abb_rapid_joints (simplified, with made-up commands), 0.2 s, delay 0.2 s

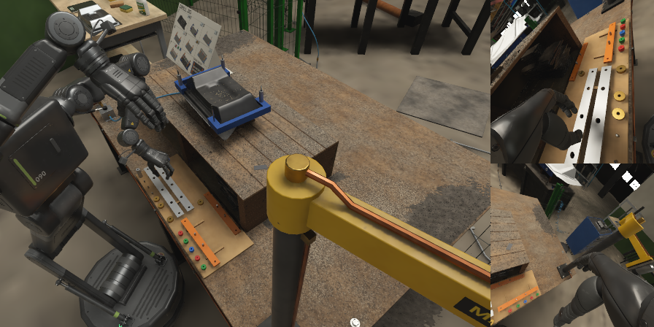R joints 130 2 -80 71 -90 101 -111, 430 71 639, 0 0 -100, 100 0 0, 96, tips 15 -12 123, 21 106 124, 4 106 125, -13 107 122, -28 104 102. L joints 20 85 -93 139 -24 -62 110, 184 318 75, 0 1 -100, -99 -14 0, 32, tips 15 -23 125, 23 -70 126, 7 -70 125, -10 -40 66, -22 -39 60. Torso joints 378. Base. Camera 885 -399 1090, -27 63 -73, 94 33 -5
T_ROB_R: MoveAbsJ [130.0,2.5,-79.9,71.4,-90.3,100.7,-110.9], v10, fine, tool0;
T_ROB_R: g_MoveTo 96.0;
T_ROB_R: Set_thumb [14.9,-12.0,123.1];
T_ROB_R: Set_index [21.1,105.6,124.2];
T_ROB_R: Set_middle [3.9,106.3,125.3];
T_ROB_R: Set_ring [-12.6,106.7,121.6];
T_ROB_R: Set_little [-28.2,104.3,102.2];
T_ROB_L: MoveAbsJ [19.7,85.2,-93.4,139.1,-23.5,-61.6,110.1], v10, fine, tool0;
T_ROB_L: g_MoveTo 32.2;
T_ROB_L: Set_thumb [14.7,-23.2,124.6];
T_ROB_L: Set_index [23.4,-70.2,125.7];
T_ROB_L: Set_middle [6.5,-70.4,125.2];
T_ROB_L: Set_ring [-9.9,-39.8,66.1];
T_ROB_L: Set_little [-21.5,-39.1,59.5];
Set_torso [378.2];
Set_base [0.0,0.0,0.0];

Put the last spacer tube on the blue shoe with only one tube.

T_ROB_L: MoveAbsJ [4.9,88.6,-103.9,139.9,-49.9,-68.6,125.3], v300, fine, tool0;
T_ROB_L: Set_thumb [14.6,-23.3,124.6];
T_ROB_L: Set_index [23.4,-70.1,125.7];
T_ROB_L: Set_middle [6.5,-70.7,125.2];
T_ROB_L: Set_ring [-10.0,-39.9,65.6];
T_ROB_L: Set_little [-20.8,-39.4,58.7];
Set_base [0.0,-0.2,0.0];
